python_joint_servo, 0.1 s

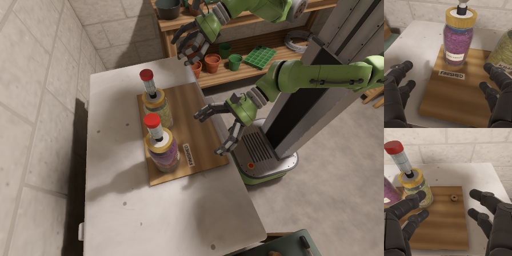R joints -22 -42 58 103 140 79 -93, 523 -98 228, 82 2 -57, 2 -100 0, 70, tips 19 -43 146, 18 43 146, -18 43 147, -18 -42 146. L joints -12 -58 66 86 140 49 -70, 510 186 134, 83 14 -54, 17 -99 1, 115, tips 18 65 146, 18 -65 147, -18 -66 147, -18 65 147. Torso joints 796. Base. Camera 618 427 586, -12 -52 -85, -96 27 -3
right.servo_j([-0.380, -0.727, 1.012, 1.794, 2.435, 1.373, -1.622])
right.gripper.move(0.070)
right.move_thumb(0.019, -0.043, 0.146)
right.move_index(0.018, 0.043, 0.146)
right.move_middle(-0.018, 0.043, 0.147)
right.move_ring(-0.018, -0.042, 0.146)
left.servo_j([-0.206, -1.008, 1.155, 1.507, 2.452, 0.863, -1.227])
left.gripper.move(0.115)
left.move_thumb(0.018, 0.065, 0.146)
left.move_index(0.018, -0.065, 0.147)
left.move_middle(-0.018, -0.066, 0.147)
left.move_ring(-0.018, 0.065, 0.147)
torso.move(0.796)
base.move(0.000, 0.000, 0.000)

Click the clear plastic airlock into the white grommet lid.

finish()
